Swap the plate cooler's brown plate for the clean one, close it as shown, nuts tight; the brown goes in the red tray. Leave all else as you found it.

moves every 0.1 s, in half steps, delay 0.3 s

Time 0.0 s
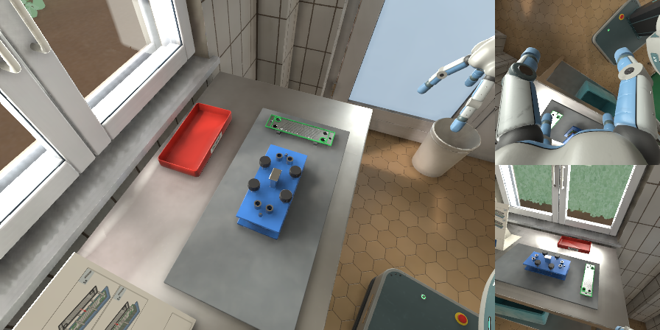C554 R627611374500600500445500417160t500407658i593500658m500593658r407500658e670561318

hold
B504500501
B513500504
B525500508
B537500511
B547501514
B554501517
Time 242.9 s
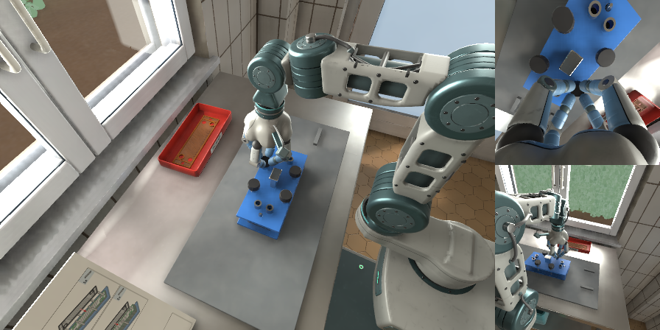C554 R509637353499600500420499561018t500481658i518500657m500518657r481500657e572561320

R500518500499622499500i503500501m500503501
R500518500499622499500t500500499
R500518500499624499500
R500518500499624499500
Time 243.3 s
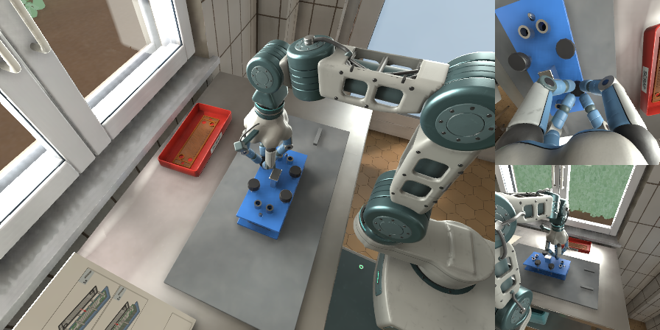C554 R509637353499600500509500600018t500481658i518500658m500518658r481500657e569561315

R500516500499622499500
R500516500499622499500
R500516500499622499500t500500501
R500516500499622499500i504500502
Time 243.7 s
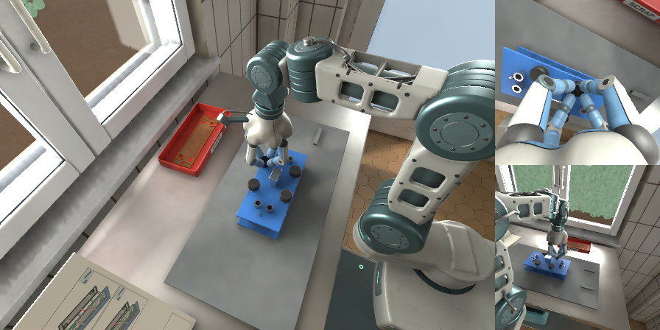C554 R509637353499600500577501564018t500481657i518500657m500518657r481500657e567561312

R500516500499614499500
R500516500500572497500
R500516500500528497500
Rm500503502
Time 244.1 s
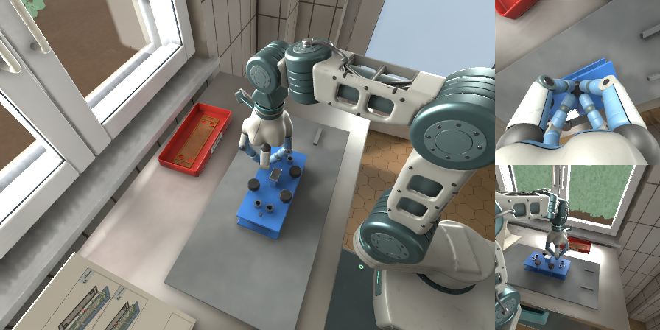C554 R509637353499600500595501469019t500481658i518500657m500519657r481500657e564561308

hold
R500514500t500497500i505500501m500507502r495500501
R500502500t500496500
R500488500500492500500i503500500m500506501r494500501
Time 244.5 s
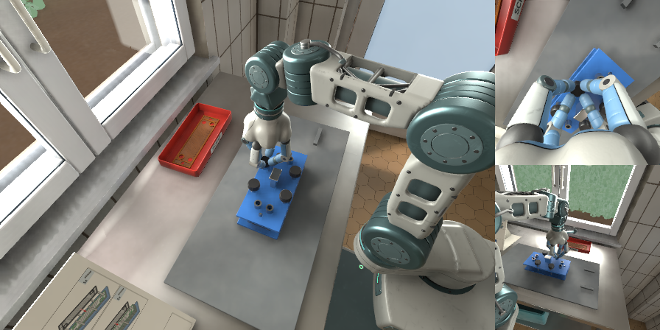C554 R509637353500600500586500449019t500481658i521500659m500519657r481500657e563561308

R500484500500452500500t500497500i499500499m500501500r497500500
R500490500500408500500t500500499i497500499m500498499r501500500
R500500503500386500500t500501500i497500499m500497499
R501502501500382500500t500504500i492500499m500492499r507500499
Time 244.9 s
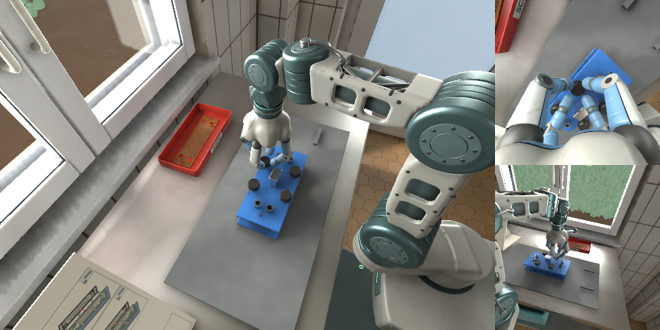C554 R508636353500600500590500456029t500477658i525500659m500525659r476500658e564561308

R501500499500382500500t500504500r507500499
R500500500500382500500t500505500e515498522
R500500500500382500500t500503499i495500498m500494498r505500498
R501500501499382499500t500511495i483500491m500483491r517500491
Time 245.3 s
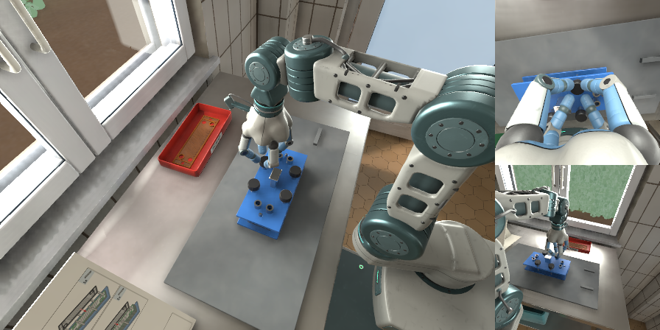C554 R509636353500600500593500536022t500479657i520500658m500520658r480500658e566561310

R500500500499382499500t500504498i493500497m500493497r506500497
R499500501500382500500t500507496i488500493m500488493r512500494
R501500501500382500500t500501500i497500498m500496498r503500499
R500500500500382500500t500498501i501500500m500501500r498500501
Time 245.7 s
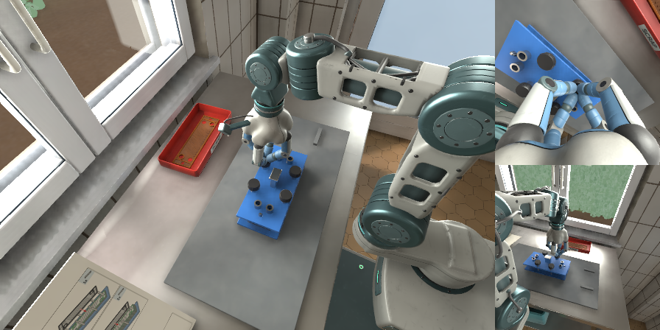C554 R509635353500600500531500595005t500487655i510500655m500511655r490500654e569561314

R500502500499382499500i501500501
R500502500499382499500t500497502i505500503m500504502r495500503
R500500500500382500500
R500500500500382500500
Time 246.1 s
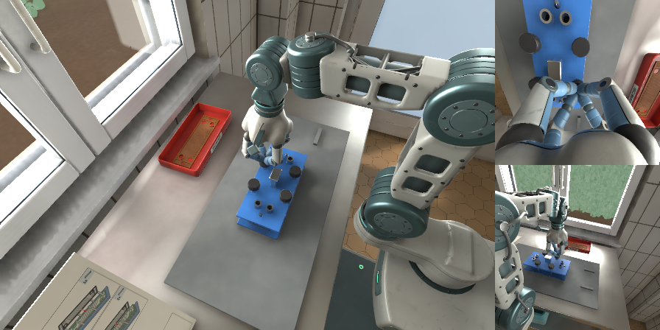C554 R508635353500600501446499584008t500486656i511500655m500512655r488500655e571561318

R500500500500382500500
R500500500499382499500r499500500
R500500500500382500500
R500500500500382500500
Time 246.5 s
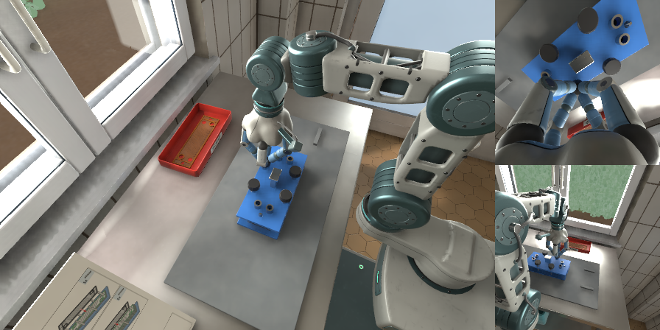C554 R509636353500600500401500512013t500483657i515500657m500515657r485500658e573561323

R501500501500382500500
R500500500500382500500
R500500500500382500500
R500500500500390500500
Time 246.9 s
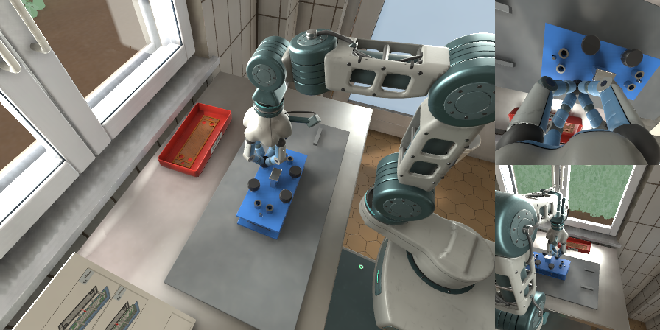C554 R509636353500600500428500431013t500483657i516500658m500516657r484500657e575561327

R500500500500430500500
R500500500
hold
R500500500500500500500
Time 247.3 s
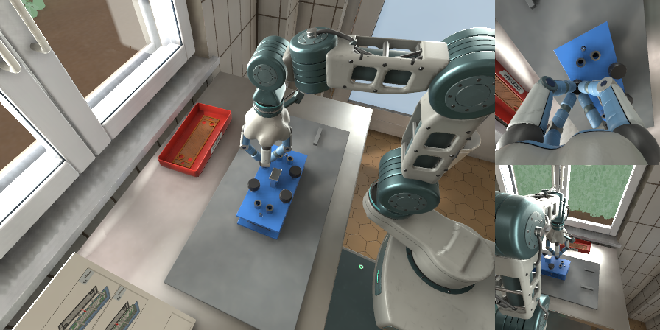C554 R509636353500600500504500400013t500483657i516500658m500516657r484500657e577561331

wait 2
R500520500
R500536500500508500500
R500532500500548500500
R499532501499592499500m500501501
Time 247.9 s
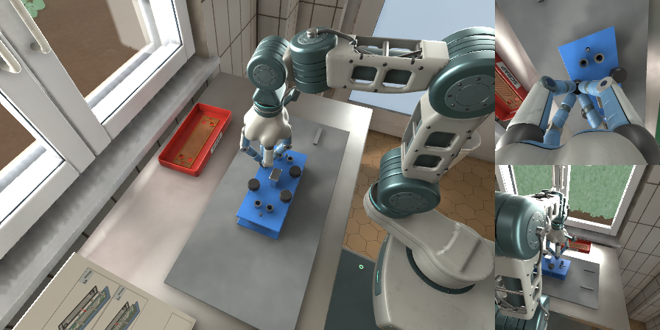C554 R508636353500600500506500400013t500483657i516500658m500516657r484500657e577561331

R499530501499614499500i502500501
R499530501499620499500t500502499i498500499m500497499r504500498
R499530501497620497500t500506497i491500496m500491496r511500495
R500530500497620497500t500510495i485500493m500485492r517500491
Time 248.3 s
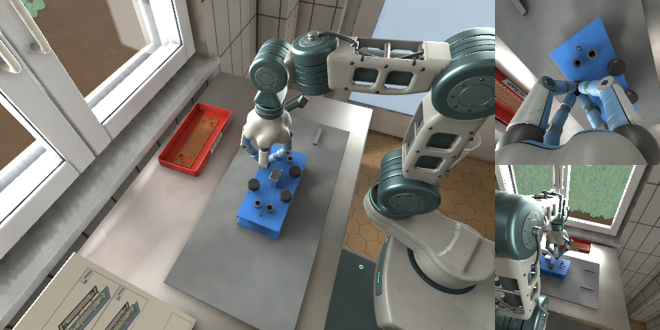C554 R509637353499600500462500407013t500484657i515500656m500515657r484500657e576561329

R500530500500620497500t500515492i479500488m500478487r523500487
R500530500500620497500t500516491i476500485m500476485r525500484
R500530500497620497500i475500484m500475484r526500483
R500530500497620497500t500517490i474500484m500474484r527500483
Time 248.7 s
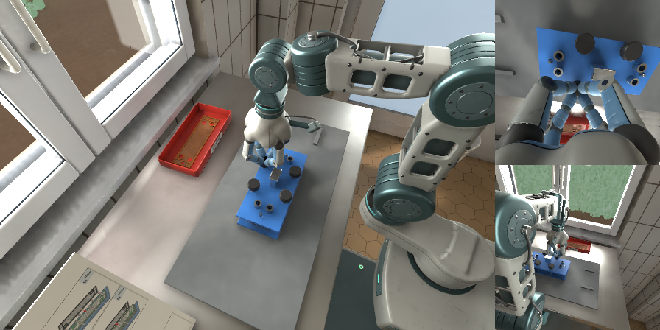C554 R509637353499600500405499470011t500485656i515500656m500515656r485500656e574561325

R500530500497620497500t500518490i473500483m500473483r528500482
R500530500497620497500
R500530500497620497500
R500526500499612499500
